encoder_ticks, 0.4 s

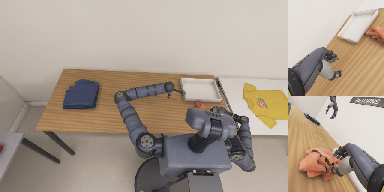R joints -10 42 22 97 108 -70 -71, 449 -364 93, 32 43 -84, 51 67 54, 34, tips 15 22 124, 21 72 126, 4 71 125, -13 72 122, -27 74 110. L joints 87 31 -80 111 60 -78 58, 527 25 242, 0 0 -100, -92 40 0, 39, tips 15 -20 125, 21 -74 126, 4 -74 126, -12 -75 122, -27 -77 109. Torso joints 700. Base. Camera -177 284 1152, 60 -5 -80, 1 -100 7
1932,2528,2300,3150,3274,1247,1243,34,15,22,124,21,72,126,4,71,125,-13,72,122,-27,74,110,3043,2403,1134,3314,2727,1161,2704,39,15,-20,125,21,-74,126,4,-74,126,-12,-75,122,-27,-77,109,700,0,0,2048

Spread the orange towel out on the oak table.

1948,2516,2274,3138,3259,1259,1234,35,15,21,124,21,72,126,4,71,125,-13,71,122,-27,74,110,3043,2403,1134,3314,2728,1162,2704,39,15,-19,125,21,-74,126,4,-74,126,-12,-75,122,-27,-77,109,700,0,0,2048
